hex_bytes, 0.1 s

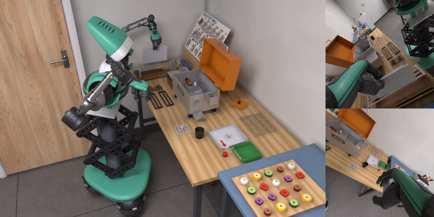R -136 866 1299, 0 100 0, 98 0 22, 34, tips 15 22 125, 24 71 125, 7 71 125, -10 40 66, -21 39 59. L -100 1018 2234, 1 100 0, -33 0 94, 0, tips 15 -39 124, 24 -52 126, 6 -54 125, -10 -42 56, -22 -42 51. Base. Camera 1265, -2 58 81, 100 4 0

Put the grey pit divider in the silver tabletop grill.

800800800800800800A6180080080080080080080080080080080080080080080078573674D800800800FFF800800800800800800800800800800800800800800800800800800
